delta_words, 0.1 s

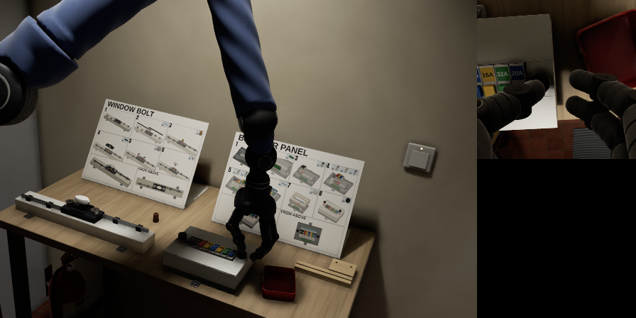R 97 724 1092, 0 100 1, 86 1 -51, 22, tips 0 -23 177, 15 22 178, -15 21 178. Base. Camera 829, 4 40 92, 100 -9 0

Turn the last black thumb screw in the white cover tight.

R right 3 down 4 away 7 ccw 23 close 1t500500500i500500500m500500500 B500500500
